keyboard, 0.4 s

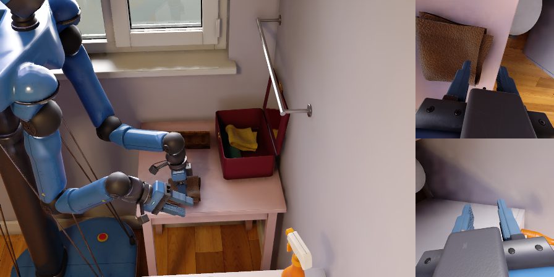R -70 1218 1075, 87 49 5, 49 -87 3, 42. L -91 1396 1310, 12 99 -6, 7 -6 -100, 45. Base. Camera 1468, 0 66 75, 100 0 0

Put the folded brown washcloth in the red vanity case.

L> r2 w44 k4 e1 j3 z3
